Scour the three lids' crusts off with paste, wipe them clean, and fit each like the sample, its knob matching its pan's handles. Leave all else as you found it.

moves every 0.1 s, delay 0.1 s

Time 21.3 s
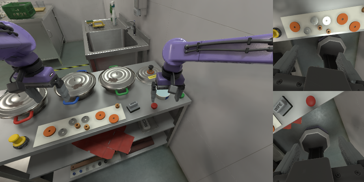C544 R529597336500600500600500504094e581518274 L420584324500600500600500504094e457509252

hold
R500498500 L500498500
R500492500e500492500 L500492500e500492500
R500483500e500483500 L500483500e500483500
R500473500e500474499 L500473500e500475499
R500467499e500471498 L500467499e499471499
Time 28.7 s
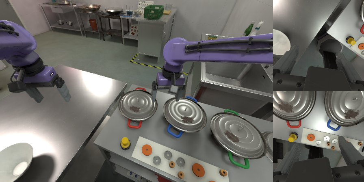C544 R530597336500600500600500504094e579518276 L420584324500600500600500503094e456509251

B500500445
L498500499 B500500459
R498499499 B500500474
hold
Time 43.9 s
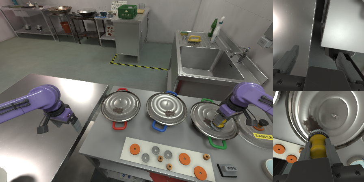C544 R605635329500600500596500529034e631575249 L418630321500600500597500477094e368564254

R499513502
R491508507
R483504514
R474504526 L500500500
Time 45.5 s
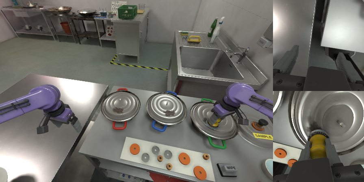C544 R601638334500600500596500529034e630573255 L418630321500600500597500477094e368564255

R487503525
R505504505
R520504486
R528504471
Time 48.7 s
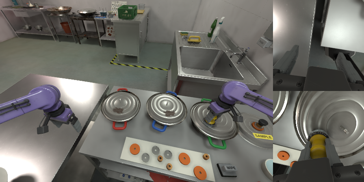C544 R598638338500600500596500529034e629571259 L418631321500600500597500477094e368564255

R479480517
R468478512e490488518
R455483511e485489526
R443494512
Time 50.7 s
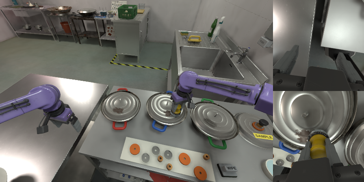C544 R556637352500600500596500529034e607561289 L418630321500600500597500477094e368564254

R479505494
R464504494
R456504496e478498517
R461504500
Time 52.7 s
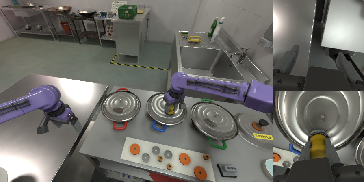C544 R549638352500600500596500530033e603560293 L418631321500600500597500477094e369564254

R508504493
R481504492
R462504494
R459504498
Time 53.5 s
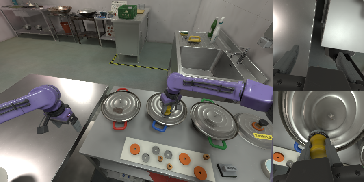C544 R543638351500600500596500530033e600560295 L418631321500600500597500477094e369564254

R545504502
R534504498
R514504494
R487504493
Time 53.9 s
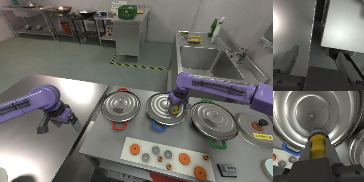C544 R553638352500600500596500529033e606561291 L418631321500600500597500477094e368564254

R466504493e484500513
R458504497
R464504501
R487504505
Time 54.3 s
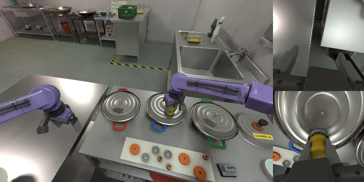C544 R545639351500600500596500529034e603561293 L418631321500600500597500477094e368564255

R512504507
R534504506
R545504503
R537504499
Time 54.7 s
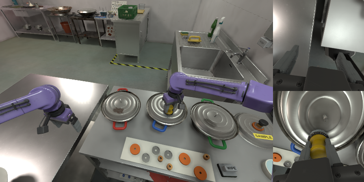C544 R547639352500600500596500530033e602561294 L418631321500600500597500477094e369564254

R519504495e514506490
R492504493
R470504493
R459504496
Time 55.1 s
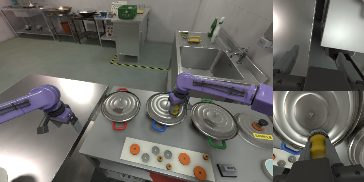C544 R552639351500600500596500529034e606562290 L417631321500600500597500477094e368564254

R459502499
R471496501
R484488501
R494481501
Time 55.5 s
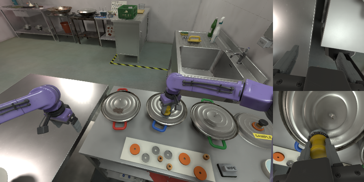C544 R541638350500600500596500529034e600560295 L418631321500600500597500477094e368564254

R499478500e501493497
R500483499
hold
hold
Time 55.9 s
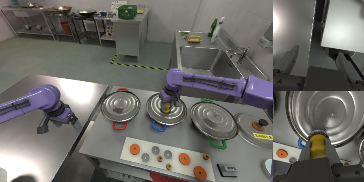C544 R540632351500600500596500530033e599557294 L418630321500600500597500477094e368564254

hold
hold
hold
B500500505
B500500519
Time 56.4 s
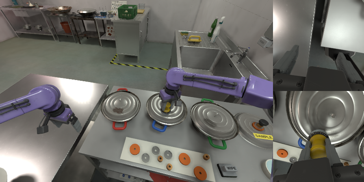C544 R540632351500600500596500529033e599557294 L418630321500600500597500477094e368564254

R499500500 B500500538
L498500499 B500500550
B500500548
B500500534
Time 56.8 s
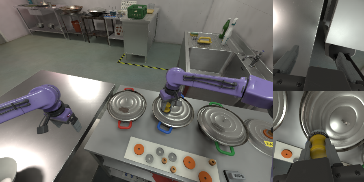C544 R540632351500600500596500530033e599557294 L417630321499600500597501477094e368564254

hold
L503499501
hold
R501500500
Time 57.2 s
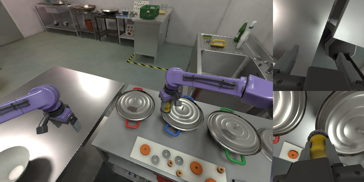C544 R540632351500600500596500529033e599557294 L417630321500600500597500477094e368564254

L499501500
hold
hold
hold
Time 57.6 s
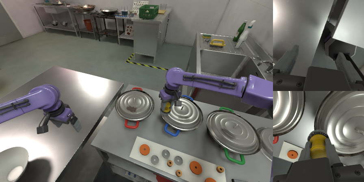C544 R540632351500600500596500529033e599557294 L418631321500600500597500477094e369564254

R483501503
R463502506
R441503508e455499524
R430504510e446503526
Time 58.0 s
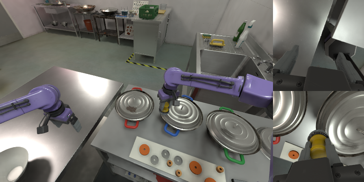C544 R536632351500600500596500529033e595557296 L417630321500600500597501477094e368564254

R424505511e439506525
R425505511e435508522
R429504510e437510517
R438504508
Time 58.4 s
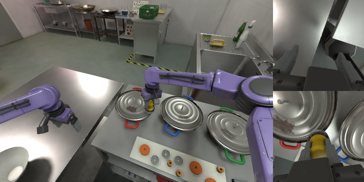C544 R515633355501600499596500529033e578558304 L417631321500600500597500477094e368564254

R457502505
R476501503
hold
hold
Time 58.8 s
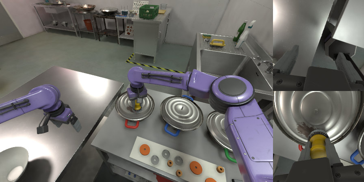C544 R499634357500600500596500529033e564560307 L418631321500600500597500477094e369564254

hold
hold
R501506500
R502512500
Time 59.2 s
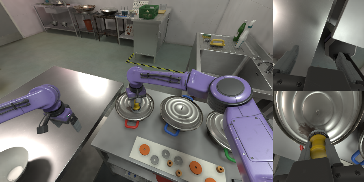C544 R498634357500600500596500530033e563560307 L417630321500600500597500477094e368564254

R503515499
R500513500
R490508500
R478504502
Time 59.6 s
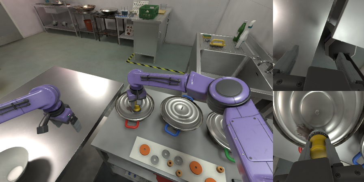C544 R498638357500600500596500529033e563562307 L417630321500600500597500477094e368564254

R464504507e464514501
R457504512
R464504514
R480504512
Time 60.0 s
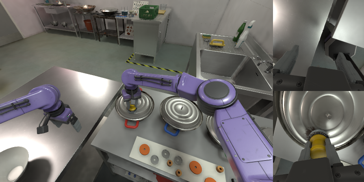C544 R490638359500600500596500529034e554565308 L417630321500600500597500477094e368564255

R506504504
R528504497
R540504490e545488502
R540504486e545489501
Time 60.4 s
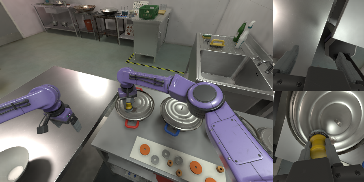C544 R488638361500600500596500529034e551566308 L418631321500600500597500477094e369564255

R522504488
R499504493
R475504502
R459504509
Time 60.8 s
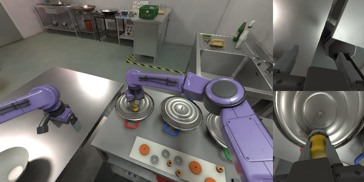C544 R496638358500600500596500529034e560563308 L417630321500600500597500477094e368564254

R461504513
R474504512
R500504506e497507501
R523504498e525498503
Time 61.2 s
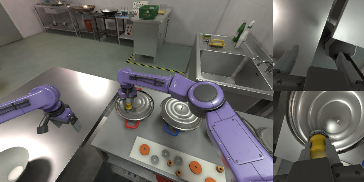C544 R486638361500600500596500529034e548566308 L418631321500600500597500477094e368564255

R539504491
R542504487
R527504487
R505504491
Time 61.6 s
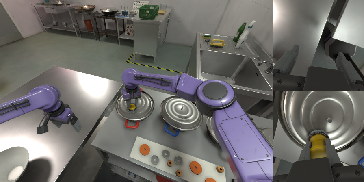C544 R493638360500600500596500529033e557564308 L417631321500600500597500477094e368564254

R479504500
R462504508
R460504513e455518498
R470504513
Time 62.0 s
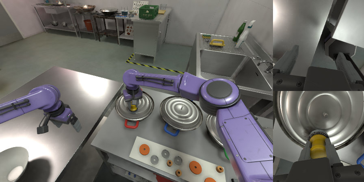C544 R492638359500600500596500529034e555564308 L417630321500600500597500477094e368564255

R494504507
R518504500
R536504492
R543504487e549488501
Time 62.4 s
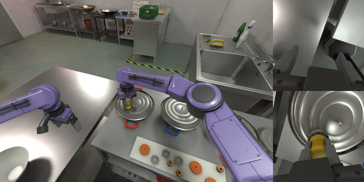C544 R487638361500600500596500529033e550566308 L418630321500600500597500477094e369564254

R531504487
R511504490
R484504499
R465504506
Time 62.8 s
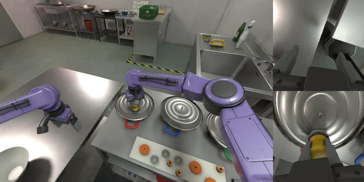C544 R496638358499600500596500529033e560563308 L417630321500600500597500477094e368564254

R459504511
R466504513
R489504509
R513504503e512503502
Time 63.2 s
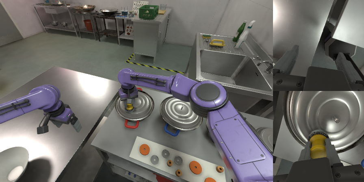C544 R487639361500600500596500529033e549566308 L418631321500600500597500477094e368564255

R533504494
R543504488
R534504486
R516504488
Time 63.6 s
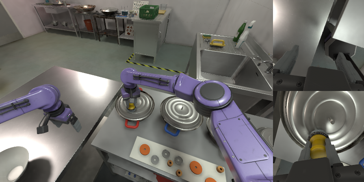C544 R492638360500600500596500529033e556564308 L418630321500600500597500477094e368564254

R489504496
R468504505
R459504512
R462502513e455518498
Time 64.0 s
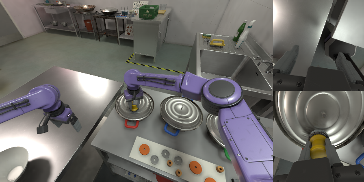C544 R493638358500600500596500529033e557563308 L417630321500600500597500477094e368564255

R473491503e474507498
R485481489500501500500
R492481468500503500500
R496488449500504501500
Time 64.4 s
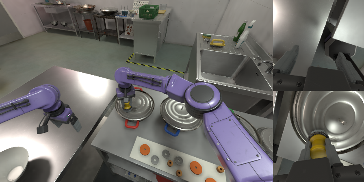C544 R484637359500600500596500529033e547566307 L418631321500600500597500477094e369564254

R496501436500505500500e525474497
R496510432500505500500e521479497
R496517432499505500500e515484497
R496522433499505500500e508488497
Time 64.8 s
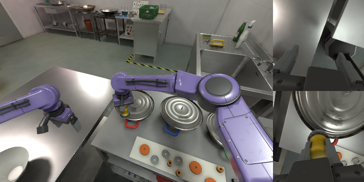C544 R482635343500600501597500525033e554557306 L417630321500600500597500477094e368564254

R497530436499505500500e501494498
R497537442499505500500e495501500
R498542453499505500500e491506501
R498541464499504500500e488510502
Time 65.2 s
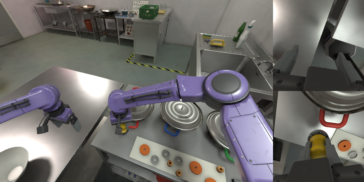C544 R480643323500600501598500519033e556554306 L417630321500600500597500477094e368564254

R499530478e492509502
hold
R500506495
hold
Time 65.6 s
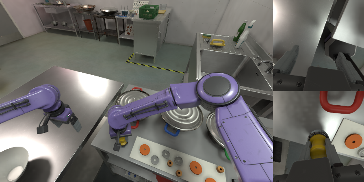C544 R480654314500600500599500516033e553557306 L418631321500600500597500477094e368564254

hold
hold
R500512500
R500522500
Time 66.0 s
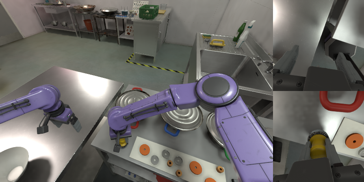C544 R480654314500600500599500516033e553557306 L417631321500600500597500477094e368564254

R500526500
R500521500e495513502
R500513500e499510502
R500507500500500500526
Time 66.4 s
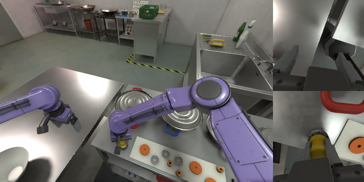C544 R480661314500600500599500516033e551561307 L417631321500600500597500477094e368564254

hold
hold
hold
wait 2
R502481500
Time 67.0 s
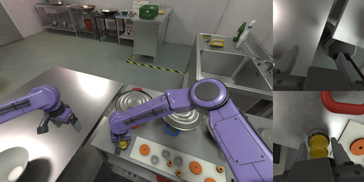C544 R480663314500600500599500516059e551563307 L417631321500600500597500477094e368564254

R506465499
R523457498501495500500e531471495
R543464495500490500497e549474494
R562477493500486500500e564481492
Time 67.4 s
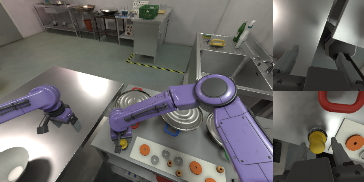C544 R482655314500600500599500517059e554557306 L418631321500600500597500477094e368564254

R573488492500484500500e571489489
R578495491500483500500e575495484
R578497491499482499500e576500479
R578498491499482499500e576503472
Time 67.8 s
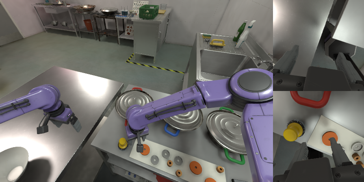C544 R502649312499600501595501532056e575552303 L417631321500600500597500477094e368564254

R578498490499482499497e576506464
R579499490500482499500e577508455
R579499490500482499500e575514447
R579499490500482499500e572520438
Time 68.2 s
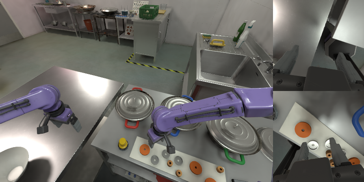C544 R526648309499600500587501550053e599553293 L417631321500600500597500477094e368564254

R579499490500482499500e567527429
R579499490499482499500e562535420
R579499490499482499496e553547412
R578499490499482499500e541558407
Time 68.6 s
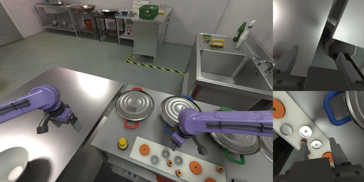C544 R550647306499600501576500565053e621561272 L417631321500600500597500477094e368564254

R578499489500482499500e527568404
R576499485500482499500e511572404
R576500480500482499500e495570408
R574500471499482498500e483563411
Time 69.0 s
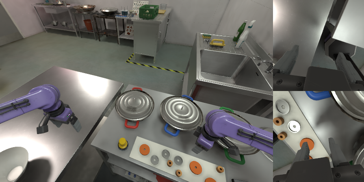C544 R574646303498600501562500579049e632580242 L417630321500600500597500477094e368564254

R571501463499482498497e472554415
R566503454499481498500e463545418
R560505447499481498500
R554508440499481498500e453519424
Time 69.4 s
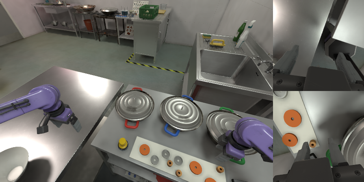C544 R596646294498600501545500589046e625599215 L417631321500600500597500477094e368564254

R548512438499483498500e454502429
R541517441499484499500e459487438
R533521449499485499497e471467450
R522517465499489499500e484466468
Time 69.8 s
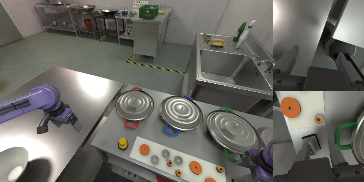C544 R611649276499600501527499596046e610603192 L417630321500600500597500477094e368564254

hold
hold
hold
hold
